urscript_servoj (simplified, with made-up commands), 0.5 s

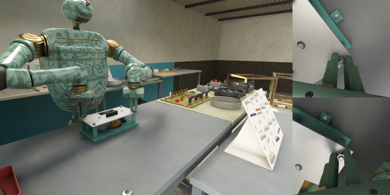R joints 68 40 -89 132 -153 112 104, 304 -132 98, 0 0 -100, -76 -64 0, 11. L joints 61 27 -69 104 104 -124 -120, 428 106 98, 0 0 -100, 79 62 0, 11. Torso joints 369. Base. Camera 1049 -484 399, -64 72 -26, 74 67 1
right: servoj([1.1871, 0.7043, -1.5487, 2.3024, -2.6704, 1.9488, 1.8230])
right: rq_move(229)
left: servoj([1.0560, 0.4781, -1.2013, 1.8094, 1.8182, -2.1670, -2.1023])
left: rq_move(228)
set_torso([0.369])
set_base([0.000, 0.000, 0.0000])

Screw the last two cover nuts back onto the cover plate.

right: servoj([1.1847, 0.7019, -1.5517, 2.3063, -2.6887, 1.9658, 2.3413])
right: rq_move(196)
left: servoj([1.0158, 0.4699, -1.1519, 1.8130, 1.8111, -2.2116, -2.6175])
left: rq_move(198)
set_base([0.000, 0.000, -0.0002])
